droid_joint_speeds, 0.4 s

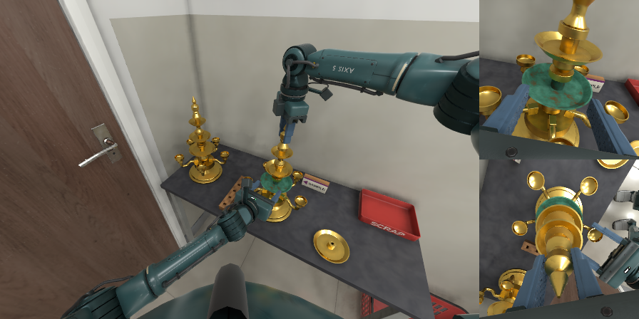R joints 105 25 -105 67 -74 87 -57, 575 -162 356, 0 0 -100, -99 -13 0, 29. L joints 24 8 -58 91 -18 -31 -136, 512 -116 183, 77 -58 -27, -60 -80 0, 70. Torso joints 446. Base. Camera 115 -3 662, 76 -3 -65, -4 -100 0

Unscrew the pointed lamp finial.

[-0.09, 0.01, 0.17, -0.02, -0.13, 0.10, -2.04, 1.00, 0.00, 0.00, 0.00, 0.00, 0.00, 0.00, 0.00, 0.36, 0.000, 0.000, 0.000, 0.000]
